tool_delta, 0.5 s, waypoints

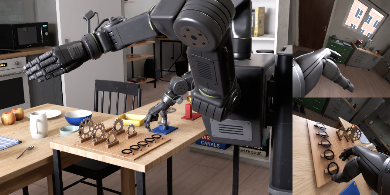R 31 520 1630, -1 100 -1, -100 -1 -8, 52, tips 13 7 104, 20 71 105, 5 72 105, -8 34 55, -18 33 50. L -259 143 970, -83 45 33, 37 0 93, 81, tips 13 10 103, 18 -89 104, 3 -89 105, -11 -90 102, -24 -88 86. Base. Camera 567, -1 23 97, 100 3 0

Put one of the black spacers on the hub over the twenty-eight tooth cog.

R500501539501499499499t500500500i500500500m500500500r500500500l501500499 L500500499500500500500 B500500500
